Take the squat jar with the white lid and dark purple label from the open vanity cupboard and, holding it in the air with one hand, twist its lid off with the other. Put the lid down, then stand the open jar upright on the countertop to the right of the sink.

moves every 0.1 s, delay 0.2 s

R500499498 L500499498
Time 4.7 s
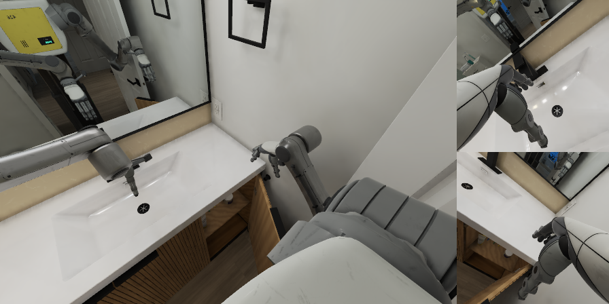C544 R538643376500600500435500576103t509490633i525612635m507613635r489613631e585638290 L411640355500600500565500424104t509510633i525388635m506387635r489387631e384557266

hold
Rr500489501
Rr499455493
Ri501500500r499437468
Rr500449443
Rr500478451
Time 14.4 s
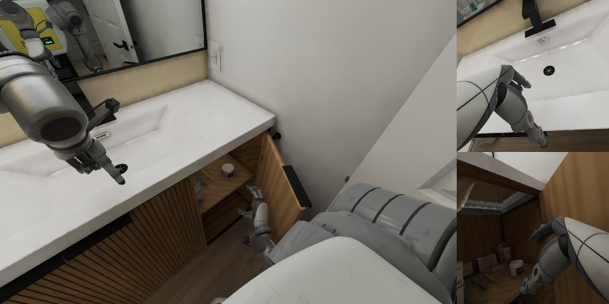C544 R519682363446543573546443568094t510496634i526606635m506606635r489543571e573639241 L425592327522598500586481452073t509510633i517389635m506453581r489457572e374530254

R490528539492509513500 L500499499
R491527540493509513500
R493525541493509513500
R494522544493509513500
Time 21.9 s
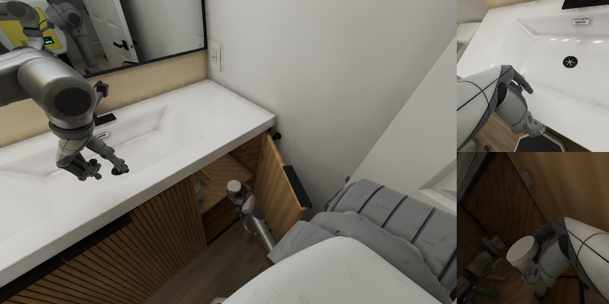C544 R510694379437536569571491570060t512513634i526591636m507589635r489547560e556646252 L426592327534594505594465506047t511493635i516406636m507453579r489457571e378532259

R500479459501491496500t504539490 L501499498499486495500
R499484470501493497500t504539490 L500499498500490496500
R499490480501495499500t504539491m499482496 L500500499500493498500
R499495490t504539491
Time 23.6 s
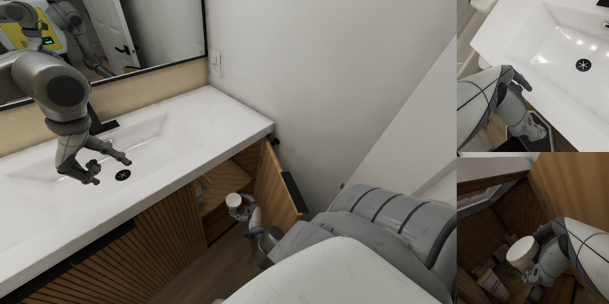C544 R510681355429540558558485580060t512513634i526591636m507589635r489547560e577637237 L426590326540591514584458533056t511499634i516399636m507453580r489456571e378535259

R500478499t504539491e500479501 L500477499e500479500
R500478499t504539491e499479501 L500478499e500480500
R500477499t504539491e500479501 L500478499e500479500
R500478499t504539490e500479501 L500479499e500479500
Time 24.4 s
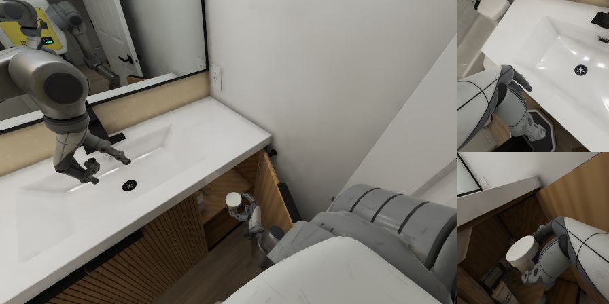C544 R509680355429540558558485580060t512513634i526591636m507589635r489547560e578637237 L426590326540591514584458533056t511499634i516399636m507453580r489456571e378534259

R500477499t504539491e500478502 L501477499e500478501
R500476499t504539491e500478501 L501477498e500478500
R501477499t504539491e500479501 L500477498e500479500
R501478499t504539491e500479501 L500478498e500480500
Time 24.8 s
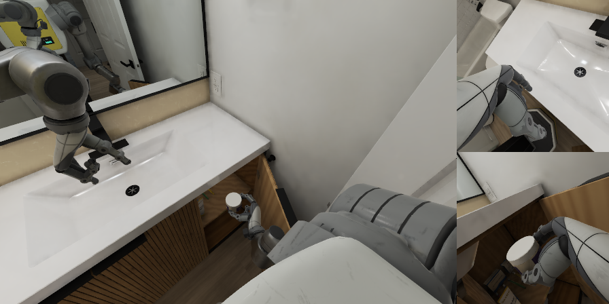C544 R509681355429540558558485580061t512513634i525591636m507589635r489547560e578637237 L426590326540591514584458533056t511499634i516399636m507453580r489456571e378534259

R500478499t504539491e499479501 L500478499e500479500
R500477499t504539491e499479501 L500478499e500479501
R500477499t504539491e500479501 L500478499e500479500
R500479499t504539491e498479501 L500479498e500480500
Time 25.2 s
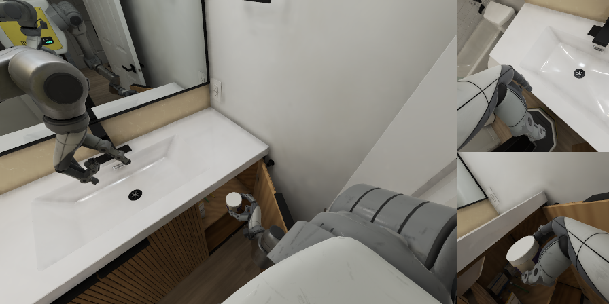C544 R509680355429540558558485580061t512513634i525591636m507589635r489547560e578637237 L426590326540591514584458533056t511499634i516399636m507453580r489456571e378534259

R500483499t504539491e494480499 L501483498e500482501
R500488499t504539491e494486499 L500489498e500488501
Rt504539491e497494500 L500495499
Rt504539491 L500498499
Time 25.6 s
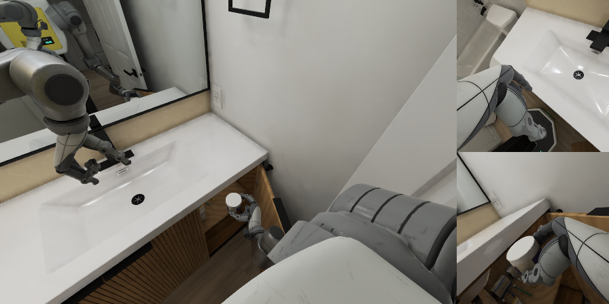C544 R509682355429540558558485580061t512513634i525591636m507589635r489547560e577637237 L426591326540591514584458533056t511499634i516399636m507453580r489456571e378535259

Rt504539491
Rt504539491
Rt504539491
R500498498t503539491 L501499498
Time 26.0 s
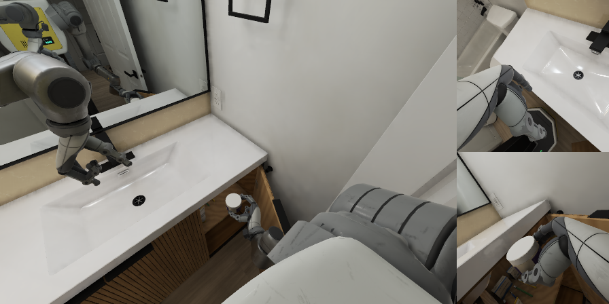C544 R509682355429540558558485580061t512513634i525591636m507589635r489547560e576637237 L426591326540591514584458533056t511499634i516399636m507453580r489456571e378535259

R495493495501499499500t503539491 L506504498499497500500
R489485489502498499500t503539490i499479497 L514510498498493500500
R481476482503497499500t503539490 L525519499497489499500
R474469477504496499500t503539490 L533525499496485499500
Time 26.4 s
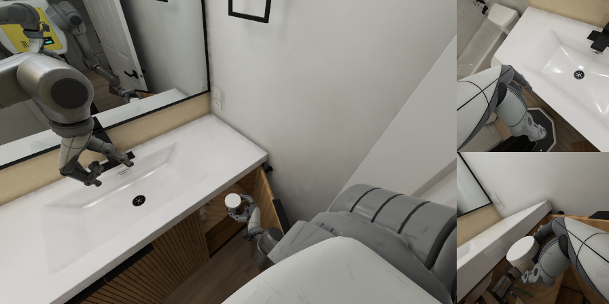C544 R508681354429540558557484581061t512513634i525591636m507589635r489547560e577637236 L428593326540591515583458536056t511499634i516399636m507453580r489456571e378536260

R470465474504495499500t503539490 L538529498495483499500
R468464473505495499500t503539490 L538529498495482498500
R468464474505494499500t503539490 L535528499495482498500
R466464475505494499500t503539490 L530524499495482499500
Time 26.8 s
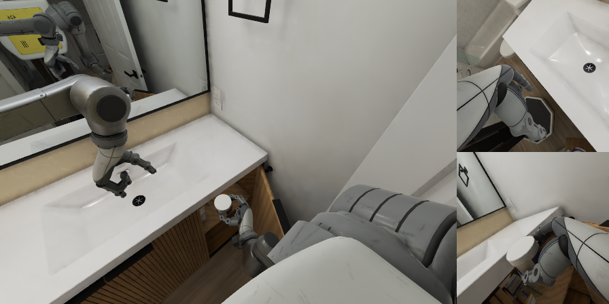C544 R497668345427539556552479583060t512513634i526591636m507589635r489547560e578635232 L441603326537591517573460556056t511499634i516399636m507453580r489456571e385543268

R462467480504495500500t503539490 L525519500496483501500
R458471486503497500500t503539490 L519516501497483502500
R457477492501497500500t503539490 L514512502497482503500
R458481496t503540490 L511510502496482503500
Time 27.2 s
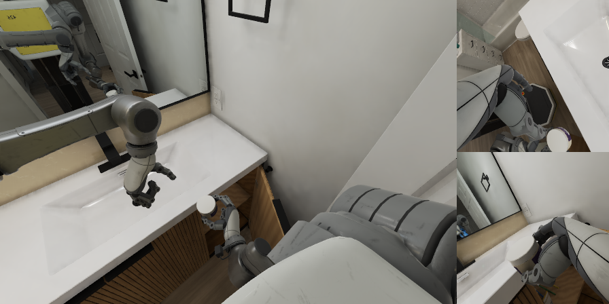C544 R482655336424537553546474585060t512513634i526591636m507589635r489547560e576634229 L453613327532593520556464575056t511499634i516399636m507453580r489456571e394551276

R467487499t503540490 L510508502496483503500
R478491499t503539490 L509508502496483504500
R490494499t503539490m499482495 L509508502495483504500
R497497498t503539490 L509508503495483503500
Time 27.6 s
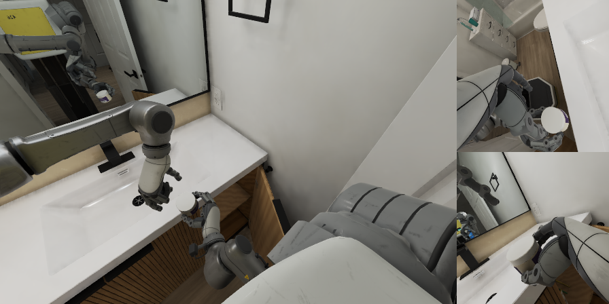C544 R467648334423537552545473585060t512513634i526591636m507589635r489547560e567639234 L457618328523595521537471589056t511499634i516399636m507453580r489456571e401555280

Rt503540490 L510511504495483503500
Rt503540490 L510516505495483503500
Rt503540490m500483496 L508525505497490503500
Rt503540490 L505532505499499502500
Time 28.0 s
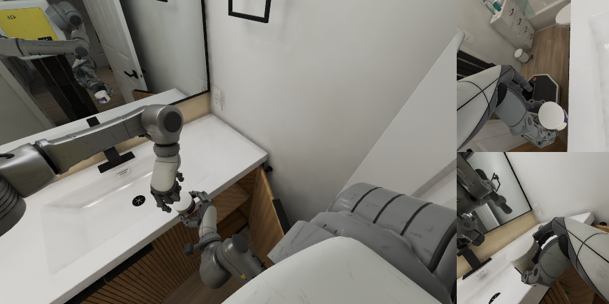C544 R465647334423537552544473586060t512513634i526590636m507589635r489547560e565640235 L461623330513598518515480597056t511499634i516399636m507453580r489456571e407559283

Rt503540490 L503532504501503501500
Rt503540490 L503527503
Rt503540490 L502519502
Rt503540490 L501512500
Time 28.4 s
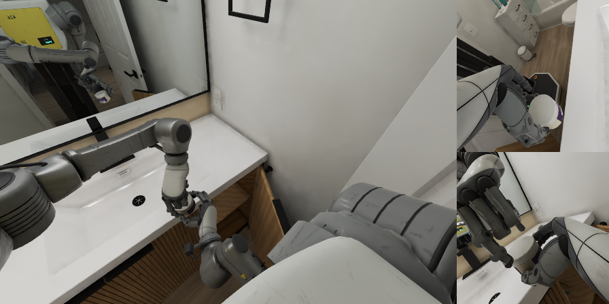C544 R465647334423537552544473586060t512513634i526590636m507589635r489547560e565640235 L462635333509598516512483598056t511499634i516399636m507453580r489456571e414566285

Rt503540490 L500505500
Rt503540490
Rt503540490
Rt503540490
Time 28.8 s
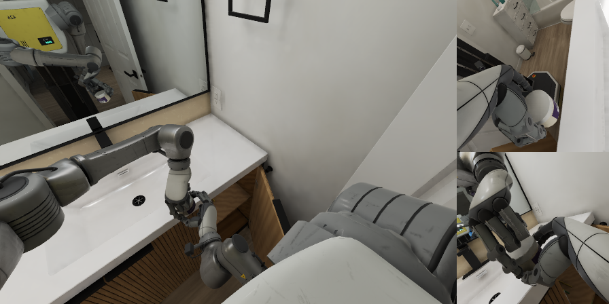C544 R465647334423537552544473586060t512513634i526590636m507589635r489547560e565640235 L463640334510598517512482598056t511499634i516399636m507453580r489456571e416569285

Rt503540490 L500499498t500498500
Rt503540490 Lt501495500i500504500
Rt503540490 Lt501494500
Rt503540490 Lt501495500i500504500
Rt503540490 Lt501495500i500504500
Rt503540490 Lt501495500i500504500
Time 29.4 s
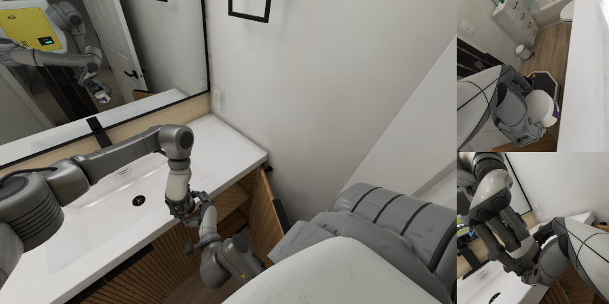C544 R465647334423537552544473586060t512513634i526590636m507589635r489547560e565640235 L463640334510598517512482598049t511493634i516403636m507453580r489456571e416569285

Rt503540490 Lt501495500i500504500
Rt503540490 Lt500500501i500505500
Rt504540490 Lt500501500i500505500
Rt504540490 Li500505500
Rt504540490 Lt500502500i500501500
Rt504540490 Lt500489500i501511499m500500499r500500499
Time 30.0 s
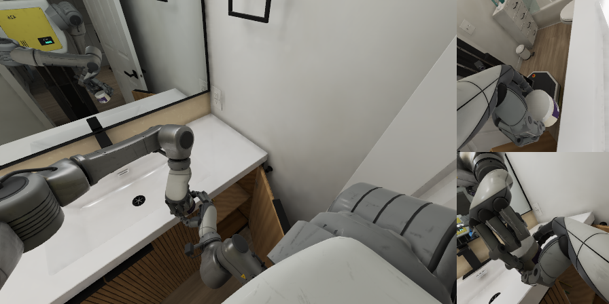C544 R465647334423537552544473586060t512513634i526590636m507589635r489547560e565640235 L463640334510598517512482598043t512491634i516411636m507453580r489456571e416569285

Rt504540490 Lt501474497i502526496m500500497r500500497
Rt504540490 Lt503461492i504538490m500500496
Rt504540490 Lt503462492r500500497
Rt504540490 L500499499499496499500t503460491i504539489m500500497r500500497
Rt504540490 L500499499499490498500t503461491m500500497r500500497
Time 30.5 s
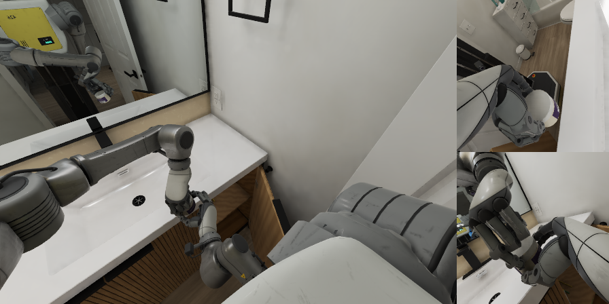C544 R465647334423537552544473586060t512513634i526590636m507589635r489547560e565640235 L463640334510598517512482598039t512489634i516413635m507453577r489456569e416569285

Rt504540491 L499499498498480497500t503461491i505539489m500500497r500500497
Rt504540490 L499499498497471495500t503462491m500500497r500499497
Rt504540491 L499499498496460493500t502461491m500500497r500499497
Rt504540490 L498499498496450491500t502461491m500500497r500499497
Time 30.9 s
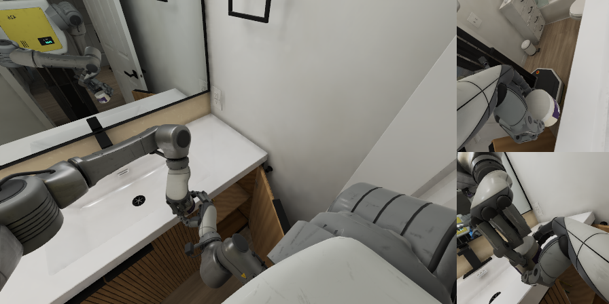C544 R465647334422537551544474586060t512513634i526590636m508589635r489547560e566640236 L463640334509598517498483599038t512488634i515414635m507453573r489456565e415571284

Rt504540490 L498499498495445490500t502460491m500499497
R500498499t504540490 L498499498494443489500t502466493i504532492r500499499
Rt504540490 L499499497495444489500t500485499i502514499m500500501
Rt504540491 L499499497495446489500t500500499i501500500m500501502r500500501
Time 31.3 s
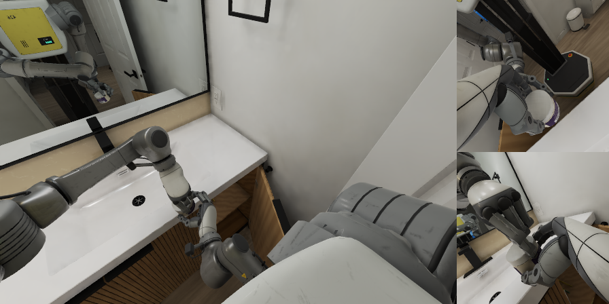C544 R465648334422537551543473586060t512512634i526590636m508589635r489547560e566640236 L463640334509598517438492578039t512488634i515415635m507453569r489455561e404579276

Rt504540491 L499499497496454490500t500499500r500501501
Rt504541490 L500500497497464492500t500499500m500500506r500502506
Rt505541490 L500499497498479495500t501491500i501509499m500500509r500502509
Rt505541490 L501499498499491497500t502479498i502520497m500500505r500500505
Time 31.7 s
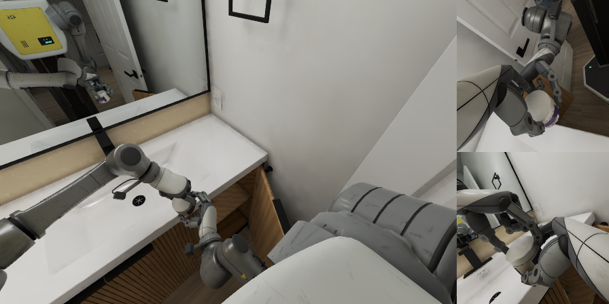C544 R465647334422537551544473586060t512512634i526589635m508588634r489547560e566640236 L463640334509598517401506516042t512491634i516412635m507453570r489455562e391588262

Rt505541490 L501500498t503466495i503532493m500499498r500499499
Rt505541490 Lt503460492i504537490m500500497r500500497
Rt505541490 Lt503467494i504531493m500500498r500500498
Rt505541490 L500499498500499500500t501486499i502513499m500500501r500500501
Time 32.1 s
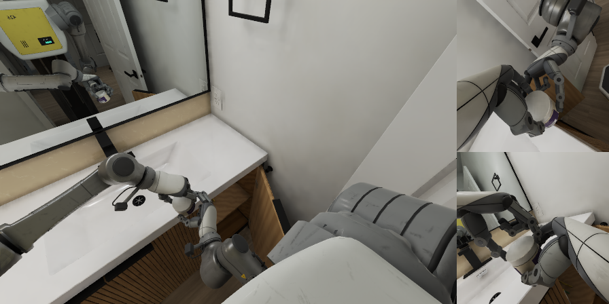C544 R465647334422537551544473586060t512512634i526589635m508588634r489547560e566640236 L463640334510598517401511497040t512490634i516414635m507453576r489456568e388590257

Rt505541490 L499500498t500501500i500499500m500500502r500500502
Rt505542490 L499500498
Rt505541490 L499500498500501500500t500501500i500499500
Rt505541490 L500499498500502500500t500501500
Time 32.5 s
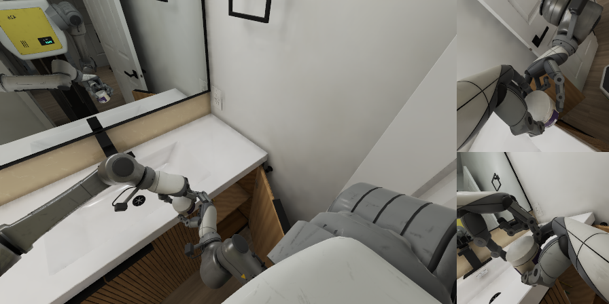C544 R465647334422537551544473586060t512512634i526589635m508588634r489547560e566640235 L463640334510598517401511496041t512490634i516413635m507453576r489456568e388590257

Rt505541490 L500499499501504501500t500503500i501499500
Rt505541490 L501499499502514503500t499506500i501495500m500500501r500500501
Rt505541490 L501500499503528505500i501491500m500500502r500500502
Rt505541490 L501500499504541507500t499503500m500500503
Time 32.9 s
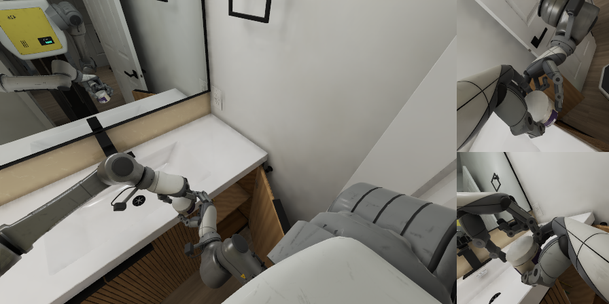C544 R465647335423537552544473586060t512512634i526589635m507588634r489547560e565640235 L463640334510598517401511499045t512493634i516410635m507453576r489456568e388590257

Rt505541490 L501499499505550509500t500499500i500498500r500500502
Rt505541490 L501498500505554511500
Rt505541490 L501498500505555511500t500498500m500500501
Rt505541490 L501498499505555511500
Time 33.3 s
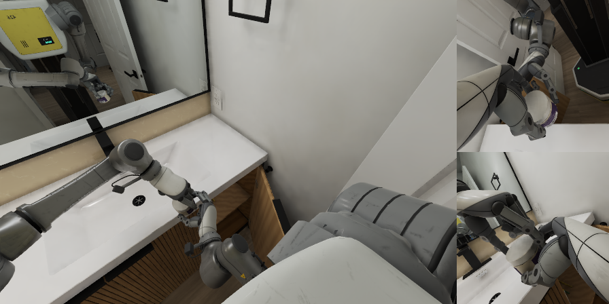C544 R465647335423537552544473586060t512512634i526590635m507588634r489547560e565640235 L463640334511598518413501549054t511497634i517402635m507453579r489456570e396585268

Rt505541490 L501498498505554511500t500499500i500502500
Rt506541490 L500498498504547510500t501496500i500505500
Rt506541490 L500499499503538508500t501493500i500506500
Rt506541490 L499499499502524506500t501495500i500506500e514490508
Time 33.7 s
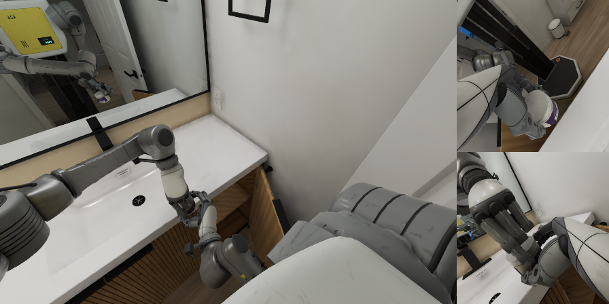C544 R465647334423537552544473586060t512512634i526590635m507588634r489547560e565640235 L463640334511598517473486595051t511495634i516403635m507453580r489456571e410573281

Rt506541490 L500499499502512503500t501496500i500505500
Rt506541490 L500499498501503501500t500498500i500503500
Rt506541490 L500499498500498500500t501485499i501515499m500500498r500500498
Rt506541490 L500499498499486498500t502470496i503529495m500500496r500500497
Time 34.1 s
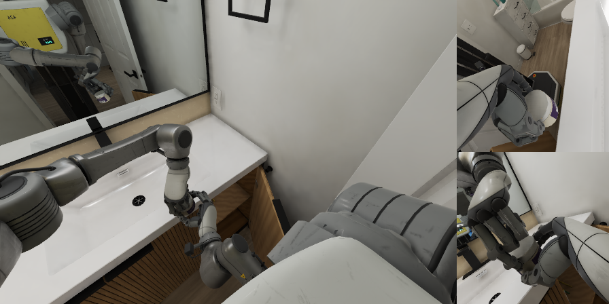C544 R465647334423537552544473586060t512512634i526590635m507588634r489547560e565640235 L462640334510598517512482598042t512490634i516410635m507453580r489456571e416568285

Rt506541490 L500499499497473495500t503460492i504537491r500500497
Rt506541490 L499499498496460493500t503464493i503534492m500500497r500500497
Rt506541490 L499499498496451491500t502468494i502530494m500500497r500500497
Rt506541490 L499499498495446490500t502472495i501527495m500500497r500500497
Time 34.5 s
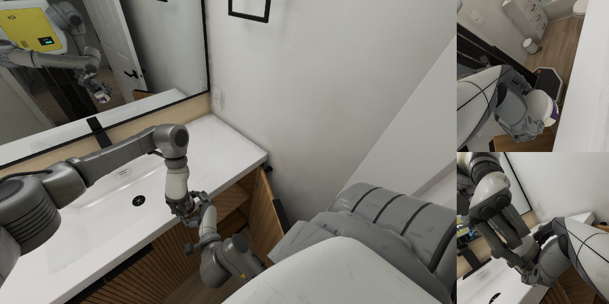C544 R465647334423537551544473586060t512512634i526590635m507588634r489547560e565640235 L462640334510598517493484598039t512488634i518413635m507453577r489456568e414571284

Rt506541490 L499499498495444489500t502473495i501526495m500500497r500499497
Rt506541490 L500499498495444489500t502474496i501524496m500500497r500499497
Rt506541490 L500499498495445489500t501476497i501522497m500500497r500499497e465530458
Rt506541490 L500499498496451490500t501480498i501518498m500500497r500499497
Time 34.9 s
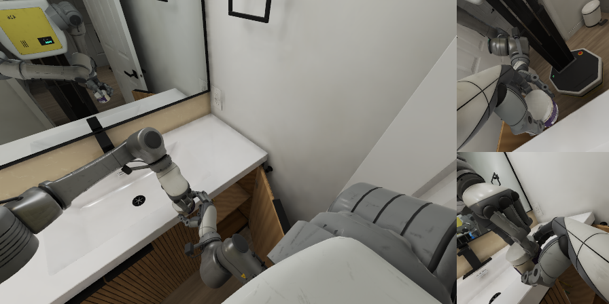C544 R465647334422537551544473586060t512512634i526590635m507588634r489547560e566640235 L463640334509598517428495569039t512488634i517413635m507453573r489456565e402581274

Rt506541490 L500499498497459491500t501483498i501516498
Rt506541490 L500499498498473494500t500493500i500507500m500499500r500500501
Rt506541490 L500499498499487497500t500500499i501500500m500500502
Rt506541490 L501499499500497499500t500501500i500499500
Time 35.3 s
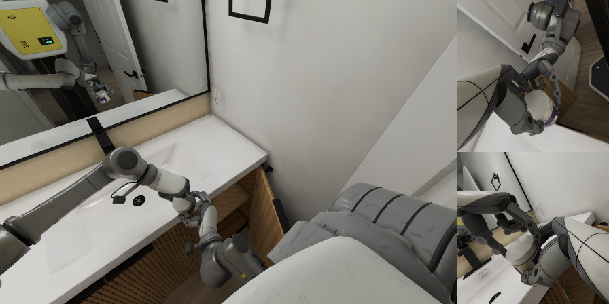C544 R465648335422537551544473586060t512512634i526590635m507588634r489547560e566640236 L463640334509598517401508507039t512488634i517412635m507453569r489454561e389590259

Rt506541490
Rt506541490 L501499499501503500500
Rt506541490 L500499498501504501500t500501500i500498500
Rt506541490m499483496 L500499498501514503500t499505500i500492500m500500502r500501502
